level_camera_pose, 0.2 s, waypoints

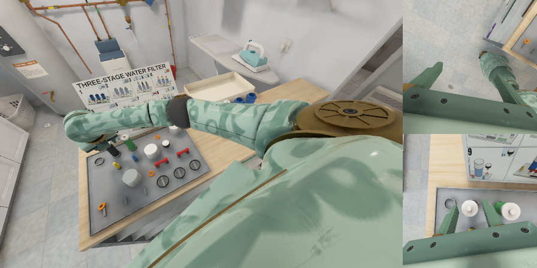R -403 478 312, -32 90 29, 71 2 70, 50. L -527 242 -196, 0 100 0, 73 0 69, 110. Base. Head -43 52. Camera 576, 0 79 61, 100 0 0
R399620328468590529571502570050 L368561201500600500573500569110 B500500500 E500500

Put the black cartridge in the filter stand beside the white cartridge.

hold
